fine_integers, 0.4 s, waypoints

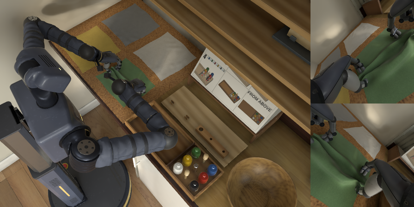R 435 55 15, 0 1 -100, 96 29 0, 41, tips 15 19 124, 23 75 125, 6 75 125, -10 40 66, -21 39 59. L 412 245 15, 1 0 -100, -100 6 -1, 25, tips 16 -29 123, 23 -69 124, 6 -70 124, -10 -40 63, -21 -39 56. Base. Camera 67 -691 1332, 27 42 -87, 84 -55 0
43495,5502,1538,-18756,-25178,-112,4121,1519,1856,12432,2344,7495,12509,591,7458,12525,-968,3994,6561,-2077,3885,5937,41222,24538,1482,-21550,22815,-144,2533,1556,-2906,12287,2313,-6921,12447,626,-6958,12399,-960,-3987,6253,-2123,-3944,5646,0,0,0

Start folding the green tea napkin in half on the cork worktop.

43681,5553,1521,-18749,-25184,-119,3205,1500,2443,12386,2344,7141,12509,591,6959,12525,-1067,3997,6618,-2069,3900,5971,41390,24565,1462,-21566,22834,-12,2989,1489,-2634,12368,2364,-6985,12477,625,-6964,12471,-958,-4031,6551,-2133,-3947,5913,15,0,-2
